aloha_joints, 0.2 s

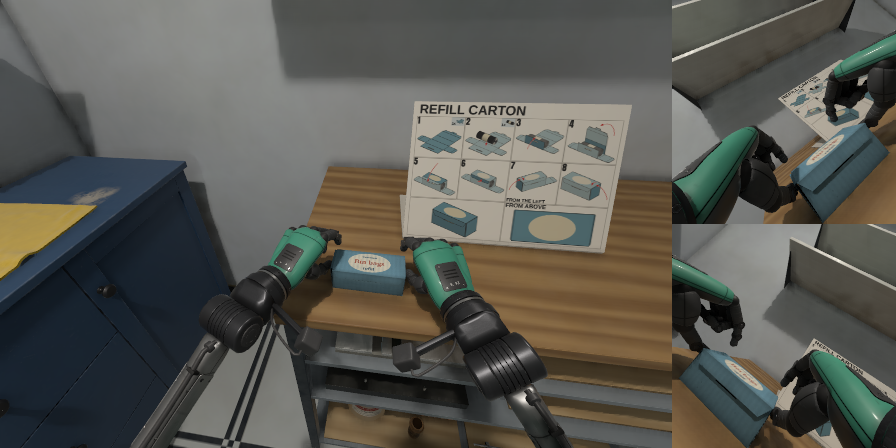R joints 8 20 -22 126 -11 -30 27, 549 -73 65, 74 23 -64, 61 19 77, 18, tips 13 24 124, 15 70 126, 6 44 74, -10 40 66, -21 39 59. L joints 10 18 -18 122 18 -27 0, 560 63 65, 69 -34 -64, -57 29 -77, 18, tips 13 -23 125, 15 -70 126, 6 -44 74, -10 -40 66, -21 -39 60. Torso joints 189. Base. Camera 177 10 427, 79 9 -61, 10 -99 -2
[0.181, 0.312, -0.308, 2.125, 0.313, -0.471, 0.003, 0.19, 0.013, -0.023, 0.125, 0.015, -0.070, 0.126, 0.006, -0.044, 0.074, -0.010, -0.040, 0.066, -0.021, -0.039, 0.060, 0.139, 0.341, -0.382, 2.192, -0.193, -0.520, 0.464, 0.19, 0.013, 0.024, 0.124, 0.015, 0.070, 0.126, 0.006, 0.044, 0.074, -0.010, 0.040, 0.066, -0.021, 0.039, 0.059, 0.189, 0.000, 0.000, 0.000]

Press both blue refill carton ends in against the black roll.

[0.182, 0.295, -0.315, 2.122, 0.298, -0.475, 0.001, 0.18, 0.015, -0.024, 0.125, 0.015, -0.070, 0.126, 0.006, -0.043, 0.074, -0.010, -0.040, 0.067, -0.021, -0.039, 0.060, 0.146, 0.322, -0.394, 2.185, -0.205, -0.524, 0.460, 0.18, 0.015, 0.024, 0.124, 0.015, 0.070, 0.125, 0.006, 0.044, 0.074, -0.010, 0.041, 0.066, -0.021, 0.039, 0.059, 0.189, 0.000, 0.000, 0.000]
